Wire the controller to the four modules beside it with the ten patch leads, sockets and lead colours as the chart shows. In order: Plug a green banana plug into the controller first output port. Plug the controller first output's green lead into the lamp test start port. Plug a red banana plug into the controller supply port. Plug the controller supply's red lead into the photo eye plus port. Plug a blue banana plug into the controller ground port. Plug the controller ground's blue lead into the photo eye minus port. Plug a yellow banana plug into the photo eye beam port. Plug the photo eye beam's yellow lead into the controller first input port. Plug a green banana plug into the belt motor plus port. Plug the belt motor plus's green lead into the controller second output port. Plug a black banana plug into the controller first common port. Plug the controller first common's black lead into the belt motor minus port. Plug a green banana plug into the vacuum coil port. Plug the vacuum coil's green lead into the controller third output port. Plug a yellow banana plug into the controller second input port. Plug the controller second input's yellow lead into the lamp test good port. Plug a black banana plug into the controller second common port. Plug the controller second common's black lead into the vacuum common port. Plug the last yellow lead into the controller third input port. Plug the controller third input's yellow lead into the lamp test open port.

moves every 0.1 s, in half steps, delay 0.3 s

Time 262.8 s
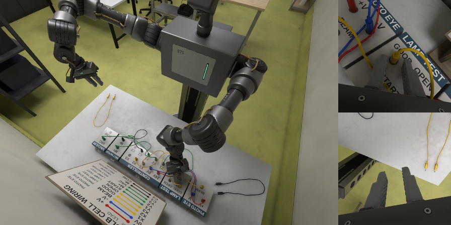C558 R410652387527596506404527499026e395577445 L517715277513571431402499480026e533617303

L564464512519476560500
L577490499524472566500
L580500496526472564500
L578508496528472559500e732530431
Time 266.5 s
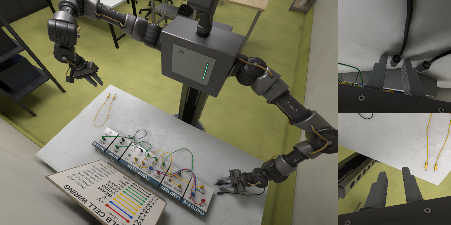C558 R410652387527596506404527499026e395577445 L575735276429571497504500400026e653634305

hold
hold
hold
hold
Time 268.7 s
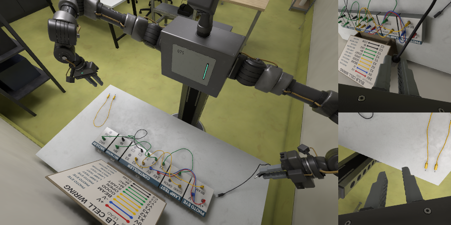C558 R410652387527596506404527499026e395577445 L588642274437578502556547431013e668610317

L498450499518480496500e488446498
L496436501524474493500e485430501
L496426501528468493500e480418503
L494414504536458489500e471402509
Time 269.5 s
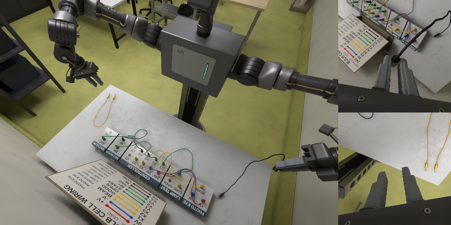C558 R410652387527596506404527499026e395577445 L586615275443582506580557481013e659581318

L461454563552426480500e474450519
L451480580545430480500e491482507
L444496593540436482500
L437510605535446485500
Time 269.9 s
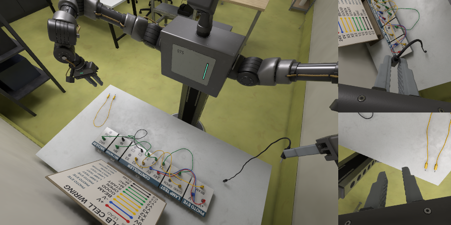C558 R410652387527596506404527499026e395577445 L581601283451587510581541543013e652564323

L431518611530454487500
L428522615525462490500
L425526616520466492500e478516465
L423530611517472493500e462514453
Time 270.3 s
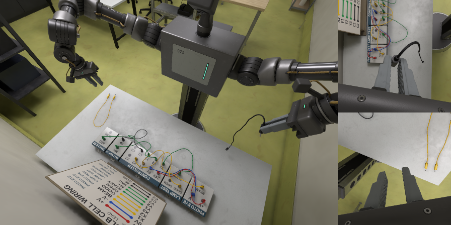C558 R410652387527596506404527499026e395577445 L568602304458590513559517579013e651564322

L418534605517474495500e443500452
L406540592514482496500
L395548575509490499500
L383552554504492501500
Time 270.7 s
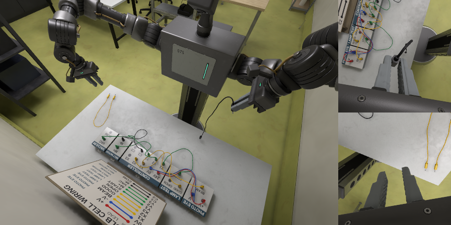C558 R410652387527596506404527499026e395577445 L553608327461591514540504591013e643565314

L376552533502490507500e371468469
L375560517501488509500e364478471
L379572512499488508500e357492473
L385582508499486510500e354510474
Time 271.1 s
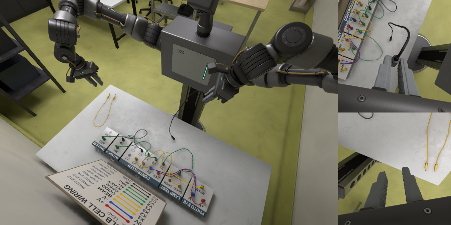C558 R410652387527596506404527499026e395577445 L530618338461591513533500594013e619557307

L389588508499484510500e357524479
L392592504499482510500e358536482
L395596503498482512500e360548487
L401596499497480514500
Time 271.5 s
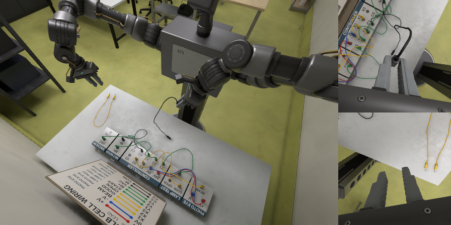C558 R410652387527596506404527499026e395577445 L506634341456589509523502597013e589557303

L403600493497478514500
L405602486499476515500
L407604480498474516500
L412606473500472519500e413602501
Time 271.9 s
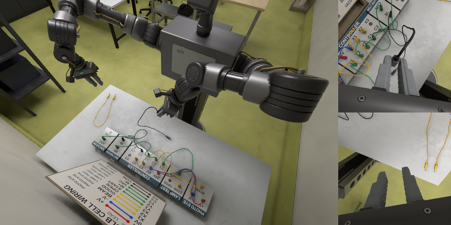C558 R410652387527596506404527499026e395577445 L486654341449586501509504599013e562569301

L418608467499470521500
L427608461501470522500
L434614460501470522500e460632494
L446614462500474519500e475626500
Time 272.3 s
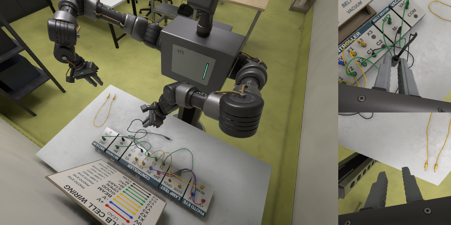C558 R410652387527596506404527499026e395577445 L468676336440580491489504599013e544589301

L456618468499482515500e482620502
L472606477499490508500e494602500
L486592486e499582504
L496560494e501552503
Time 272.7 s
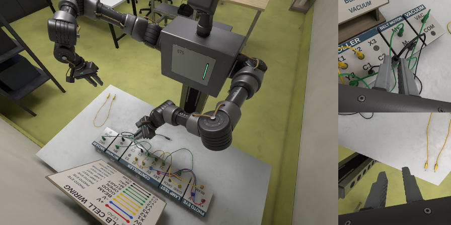C558 R410652387527596506404527499026e395577445 L456699329434572480472500596013e537614300

L501530496499500502500e501524503
Le503504499
hold
L500500500
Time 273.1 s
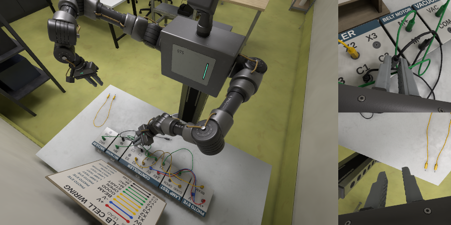C558 R410652387527596506404527499026e395577445 L453712328433571479470500595013e536626301

hold
L499504497
L499510496
L499512496
L501512498
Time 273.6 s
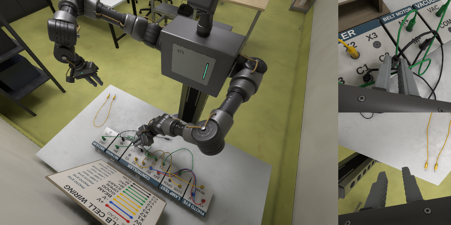C558 R410652387527596506404527499026e395577445 L453713327433571479470500596013e537626301

L500510500
L500510500
L500512500
L502512501
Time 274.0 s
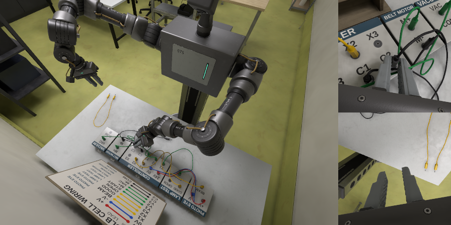C558 R410652387527596506404527499026e395577445 L453715327433571479470500595013e537628301

L502512501
L500514500
L500516500
L500518500
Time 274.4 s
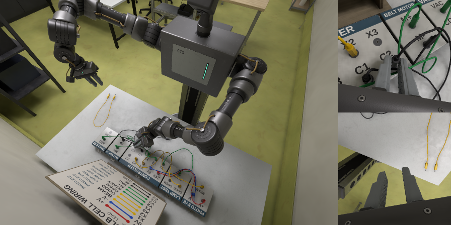C558 R410652387527596506404527499026e395577445 L453717327432570479470500595013e537630302

L500516500
L500520500
L500522500
L500526500
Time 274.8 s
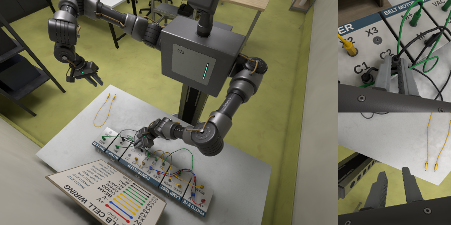C558 R411652388527596506404527499026e395577445 L453719327432570479470500595013e537631302

L500524500e506524500
L500502500501500498500e500500500
hold
hold
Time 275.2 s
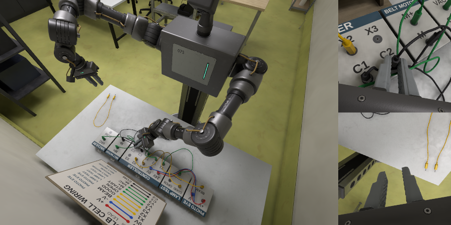C558 R411652388527596506404527499026e395577445 L453720327431569478470500595013e538634302

L500502500
hold
hold
L500500500503500499500
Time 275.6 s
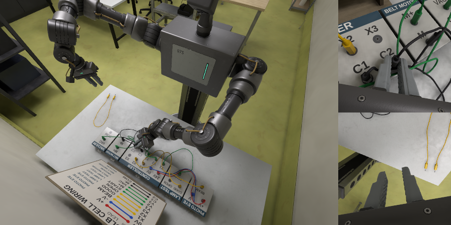C558 R410652387527596506404527499026e395577445 L453720327432570479470500595013e537633302

L500498500
L502496501
hold
hold
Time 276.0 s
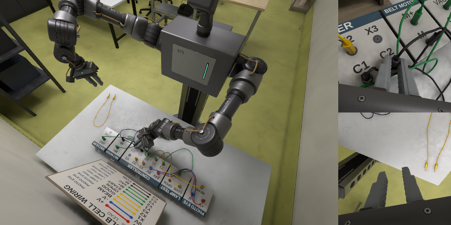C558 R410652387527596506404527499026e395577445 L453720327432571479470499595013e537632302

L502496501500500500513
hold
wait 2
R505502498500498500500 L504498499
R529510485496486499500 L520474505
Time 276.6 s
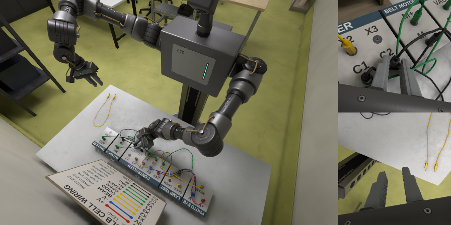C558 R410652387527596506404527499026e395577445 L453719327432571479470499595025e537632302

R557518471491472495500 L537446509e517458481
R580530460484452492500 L556418509501500498500e525432473
R587542458476438489500 L570406506504500495500e533418471
R584552460470426487500 L582406495513500488500e552404467
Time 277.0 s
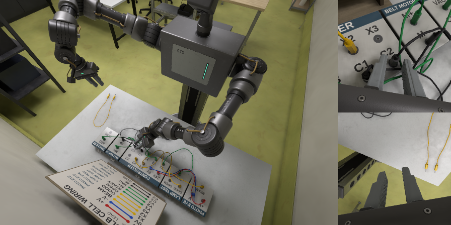C558 R414654386528596506404528493026e395577442 L456716328432571479470499595026e539628299

R577560461467420486500e486544455 L593414482522500480500e570394465
R568562464465416485500e486550455 L602428470526500473500e589398465
R562560469462414487500 L610438465527500471500e602410470
R557558471460414488500 L614444460525498471500
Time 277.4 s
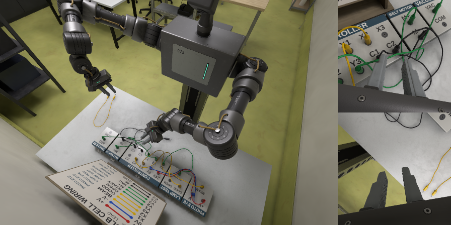C558 R430663377532595504420529447026e393582433 L471698328436575484470496595026e550610293

R554554474457414489500 L618448459525498471500
R549552475455414488500 L619452457525498473500
R547550474453414490500e500534464 L622454456523498472500e620450496
R547546476453416490500e502532465 L620454455522498474500e614452506
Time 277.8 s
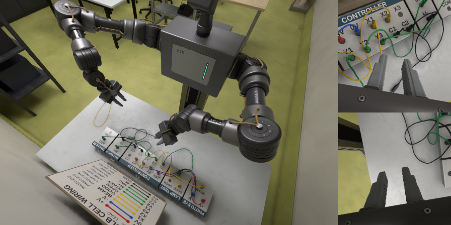C558 R443675371539592501468515406026e392591424 L493685320452588497468485593026e572594287

R546542478452416492500e501532466 L622454454520498473500
R544542477450416493500e501536468 L624454455519498475500
R544540477448418492500e502534469 L624454455517500476500
R544538477446418491500e504534470 L625452453514500479500
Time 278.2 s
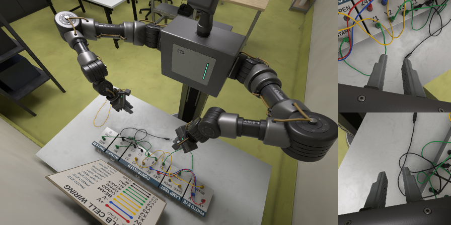C558 R453685366547588498528483405026e392598416 L517676311469594511463477590026e597584287

R543536479445420493500e507532468 L625452453511498481500
R543536479443422495500 L622454454510498484500
R543536479443422495500 L622454456509500486500
R544538477440424496500 L617456456508500488500
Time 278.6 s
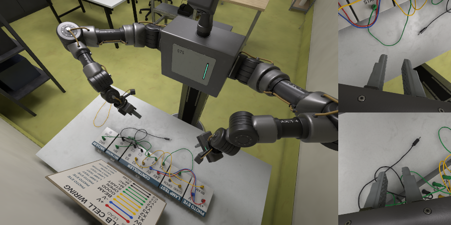C558 R462693361553585496571452448026e393605409 L543666301482596521459474587026e617579292

R547536476437424497500 L611458456505500491500
R547538476437426497500e517536464 L596464464e549492530
R549540475437426499500e521536459 L578472472501500496500e538490526
R551544476435428498500e523542459 L544484484
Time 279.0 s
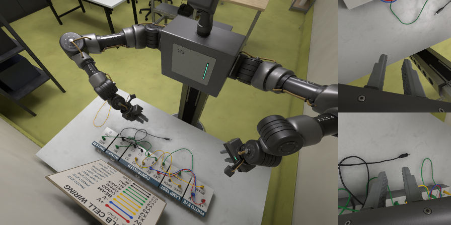C558 R471701357559580492580442514026e395613403 L567657292490596526456472585026e632578299

R553548476435430498500 L517494493
R551552476437434499500e523566470
R548556479441442500500e523572476
R542556483453456500500e524564479
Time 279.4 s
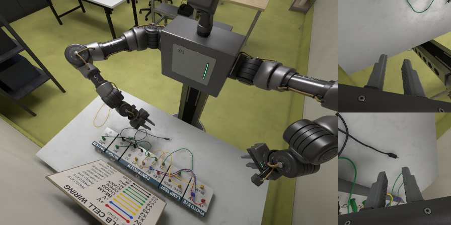C558 R482709352565575490555462574026e400621394 L580652287491596527455472585026e638577302

R536552489468470501500
R521534495483484500500
L500500500
hold
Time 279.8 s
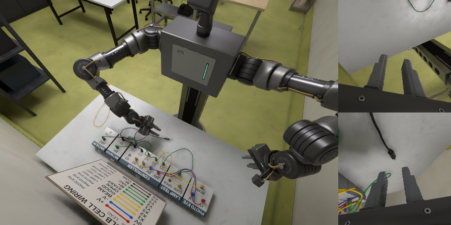C558 R491721347569571488523495597026e405634389 L580652287492596527455473585026e637577302

hold
R500500500
R507504498
R520512497500502500500
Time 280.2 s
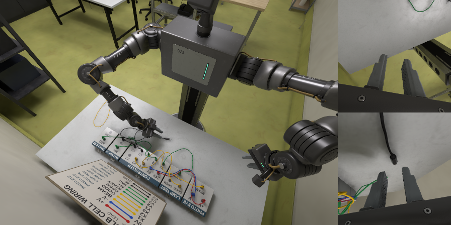C558 R493724347570571487518500598026e406636388 L580652287492596527455473585026e637577302

R532524494500506500500
R538534494500508500500
R534536493
R527534495500504500500
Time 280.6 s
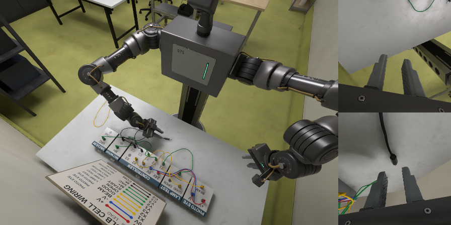C558 R495726346569571487519500598026e408639387 L580652287492596527455473585026e637577302

R520528497
R511520498
R505510498
R503504499
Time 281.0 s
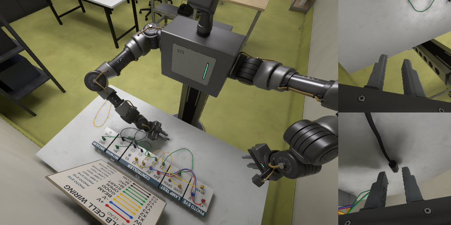C558 R502733345569571484523500597026e413646384 L580652287492596527455473585026e637577302

hold
hold
R500500500500500500474
hold
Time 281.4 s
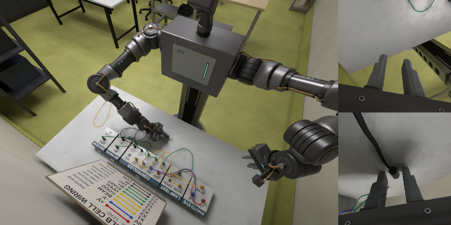C558 R503735345569571484523500597026e413647384 L580652287492596527455473585026e637577302

hold
R499500502
hold
hold
hold
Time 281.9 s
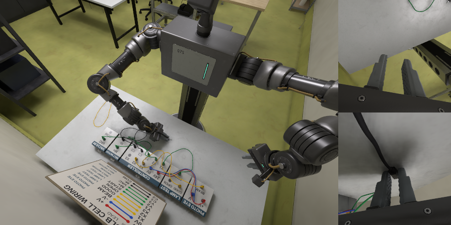C558 R503735345569571484523500597013e413647384 L580652287492596527455473585026e637577302

hold
R494470500504506501500
R487438502513518500500
R476420502526540499500e464444517
R466426505540560495500e464448525
R457432502545574493500e463452534
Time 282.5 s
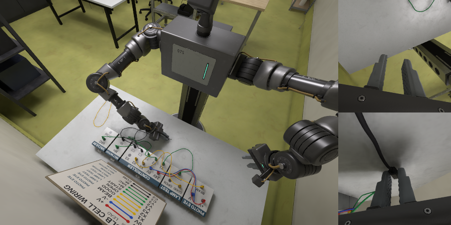C558 R502729345568571483528496596013e411643385 L580652287492596527455472585026e637577302

R453440502546578491500
R448448503544580488500
R446454504543582486500
R441458505542584483500e470466544
